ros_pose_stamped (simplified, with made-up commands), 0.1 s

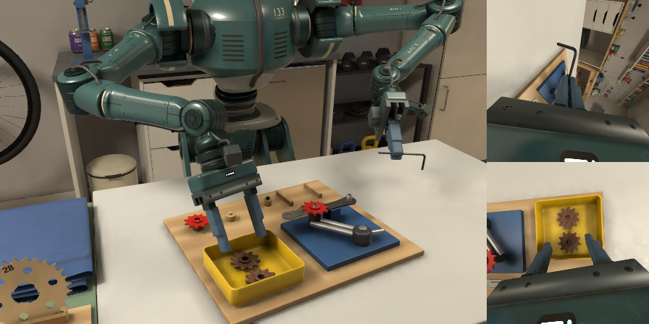R 613 -204 864, 48 15 -87, 30 -95 0, 62. L 515 160 926, 80 -36 -49, 45 -19 87, 3. Base. Camera 1187 -393 1271, -87 29 -41, 32 95 -1
right_pose: {position: {x: 0.6126, y: -0.2044, z: 0.8640}, orientation: {x: -0.955, y: -0.147, z: -0.255, w: 0.039}}
right_gripper: {position: 0.0622}
left_pose: {position: {x: 0.5147, y: 0.1605, z: 0.9260}, orientation: {x: 0.722, y: 0.474, z: 0.272, w: 0.424}}
left_gripper: {position: 0.0030}
base: {forward: 0.0000, left: 0.0000, turn_left: 0.000}

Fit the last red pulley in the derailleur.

right_pose: {position: {x: 0.5827, y: -0.2158, z: 0.8790}, orientation: {x: -0.947, y: -0.193, z: -0.253, w: 0.051}}
left_pose: {position: {x: 0.5146, y: 0.1604, z: 0.9261}, orientation: {x: 0.722, y: 0.474, z: 0.272, w: 0.424}}
left_gripper: {position: 0.0004}
base: {forward: -0.0001, left: -0.0001, turn_left: 0.000}
